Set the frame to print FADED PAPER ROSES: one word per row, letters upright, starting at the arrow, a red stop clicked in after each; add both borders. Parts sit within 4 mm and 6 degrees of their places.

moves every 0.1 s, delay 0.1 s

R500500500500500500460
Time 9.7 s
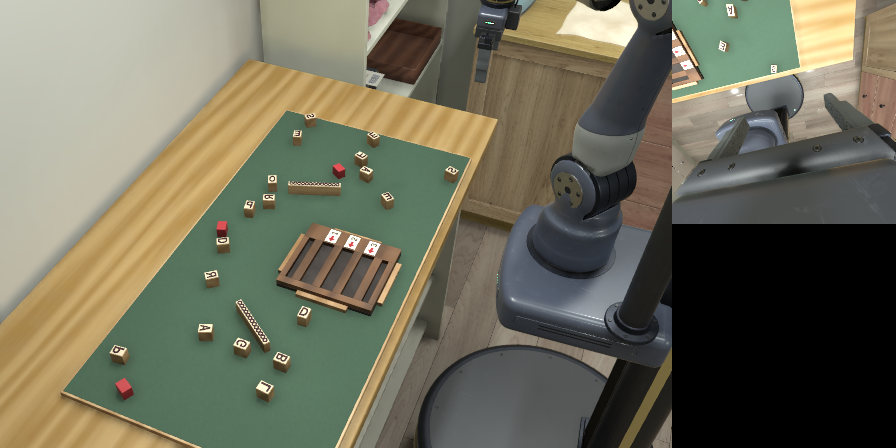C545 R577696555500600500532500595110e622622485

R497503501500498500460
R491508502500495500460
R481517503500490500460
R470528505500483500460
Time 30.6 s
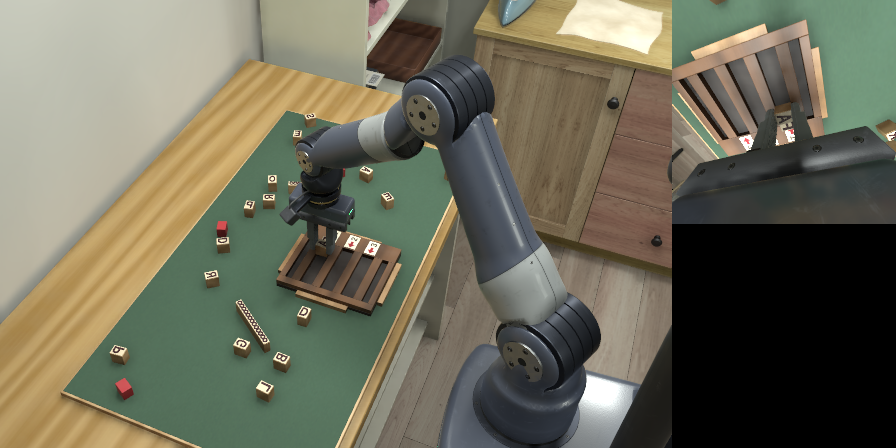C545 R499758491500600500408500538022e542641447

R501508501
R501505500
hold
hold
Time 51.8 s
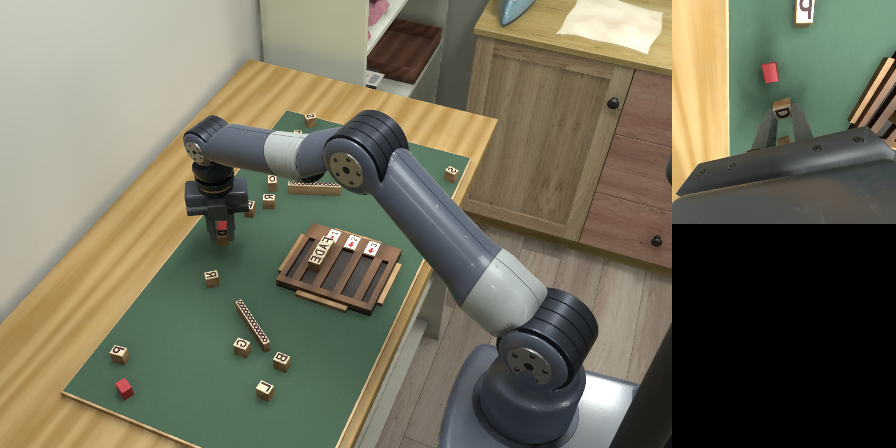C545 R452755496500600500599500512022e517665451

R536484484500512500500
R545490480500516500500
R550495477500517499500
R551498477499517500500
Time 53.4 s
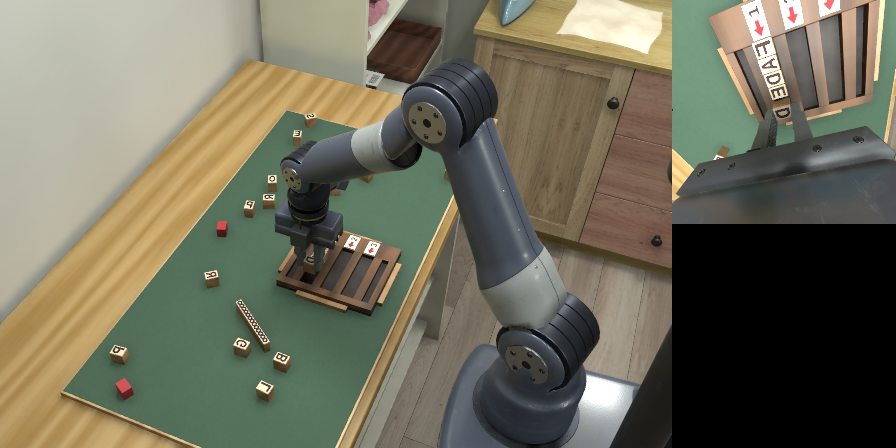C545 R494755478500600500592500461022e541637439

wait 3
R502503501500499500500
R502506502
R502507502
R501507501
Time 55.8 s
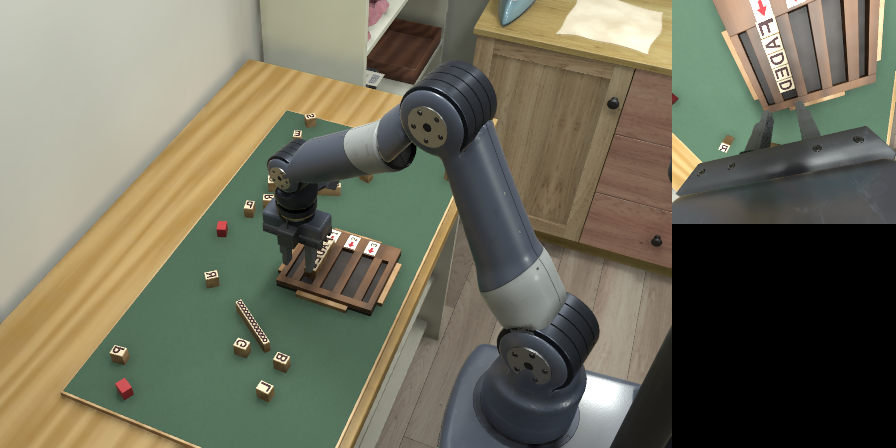C545 R487751473500600501591500458034e539637436

R454500461500509501500
R453500460500509501500
R453499460500509500500
R453499461500509500500
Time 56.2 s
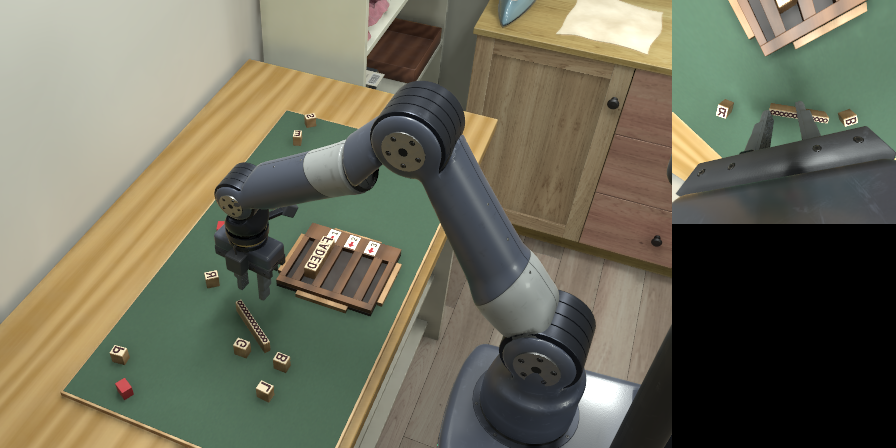C545 R467750456500600500584500446034e529641429

R453500461500509501500
R454500461499509501500
R454500460499509501500
R454500461500509501500
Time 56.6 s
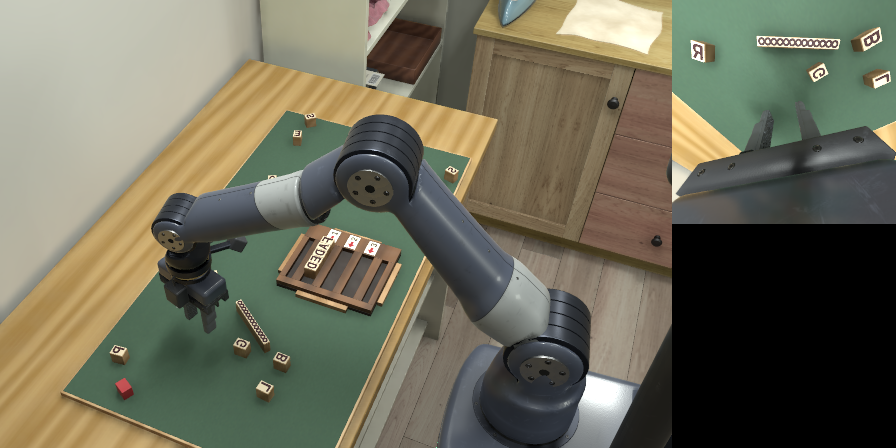C545 R447750439501600500576500435034e517649422

R455502462500508501500
R458505464500508501500
R465508470500507501500
R475510479500505500500
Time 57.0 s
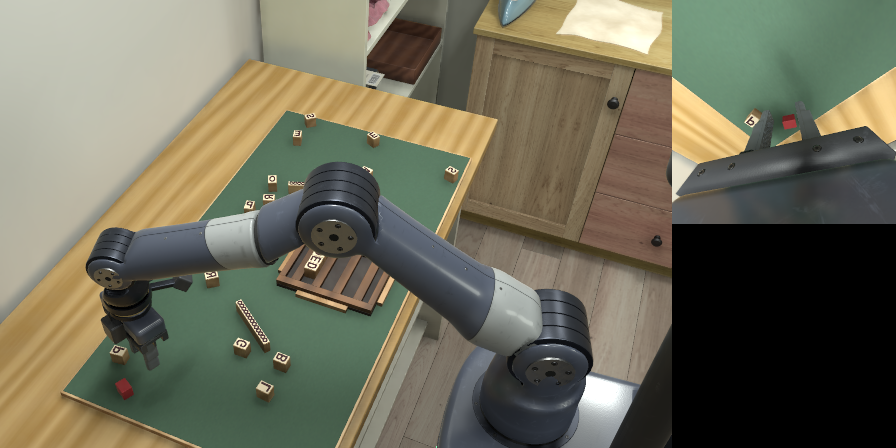C545 R427752421500600501567500426034e505662414

R485509488499503500500
R493506495
R499503499
R501501501500500501500
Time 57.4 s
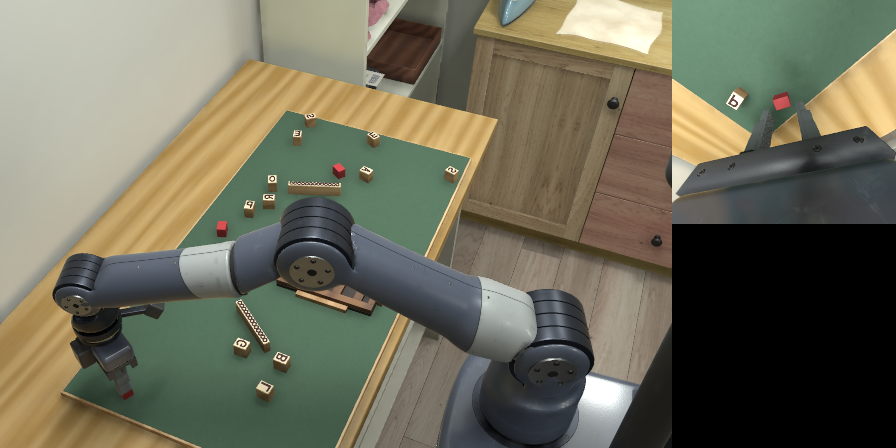C545 R419756415501600500563500422034e499671411

hold
hold
hold
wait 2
R502498501
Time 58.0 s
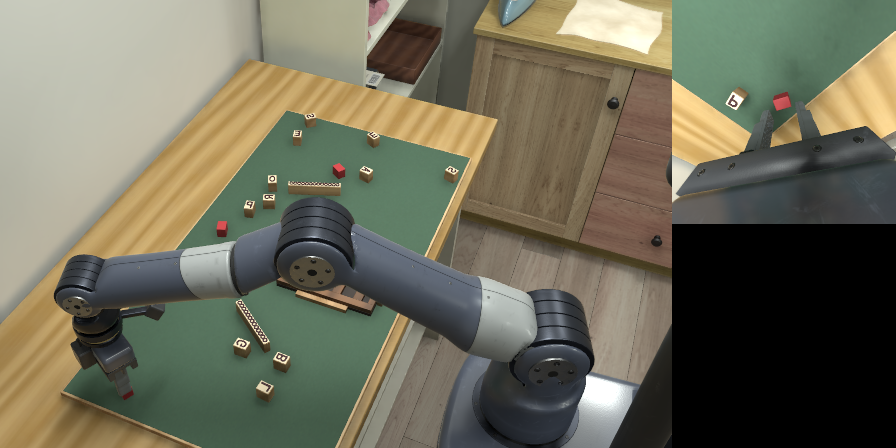C545 R419756415500600500563500422034e499671411

hold
hold
hold
R502506502
R503513502500499500500
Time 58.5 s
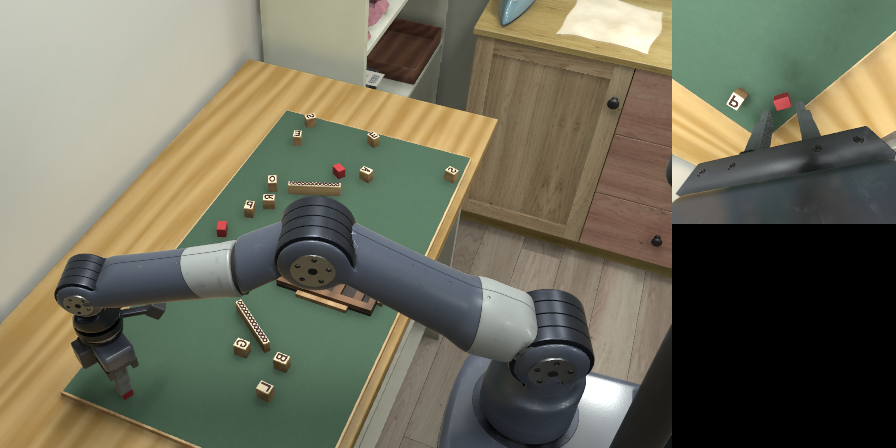C545 R419756415500600500563500422034e500670411

R503514502
R502511501
hold
R501501500
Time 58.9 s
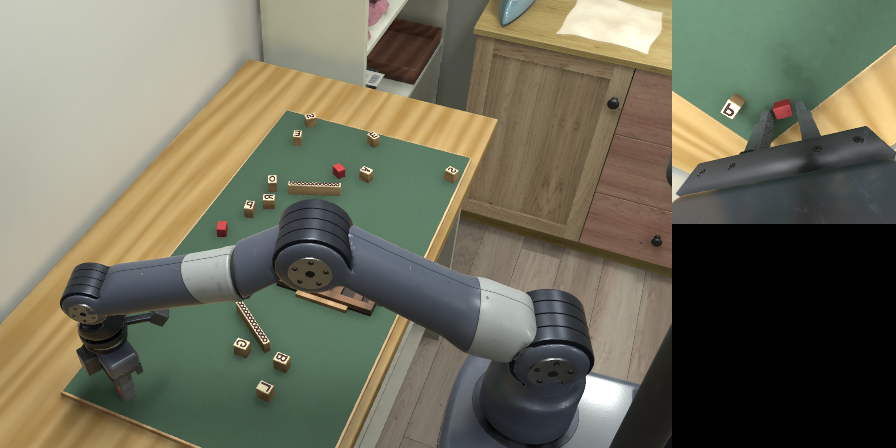C545 R420762416500600500564500423034e499672411

R501499500500500500475
hold
hold
hold
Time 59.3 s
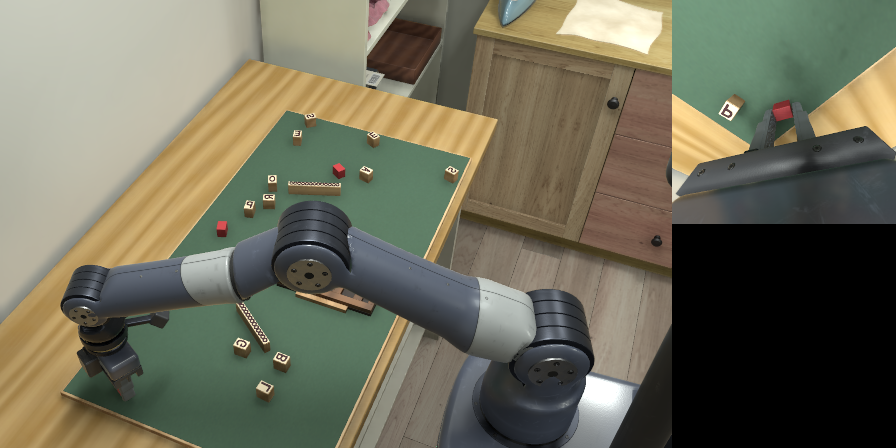C545 R420762416500600500564500423023e499673411

hold
hold
R501494501
R501488501
R503481501
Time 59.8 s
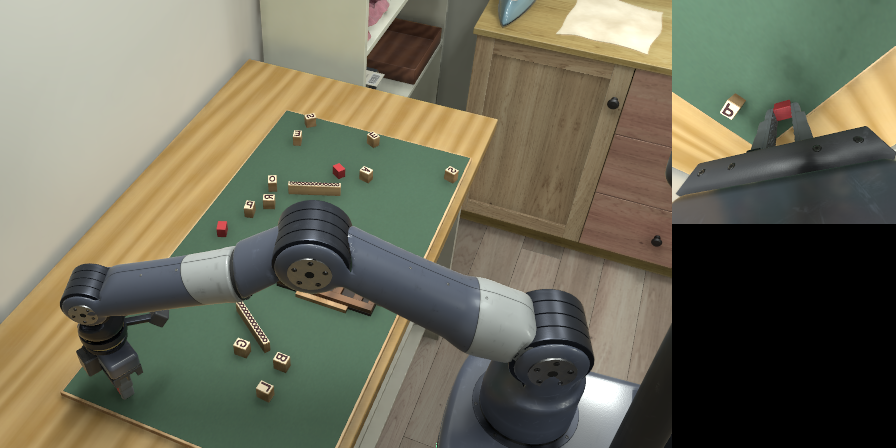C545 R420761416500600500564500423022e499672411

R506477503500499500500
R514476510500497500500
R523477519500496500500
R535483528500494500500
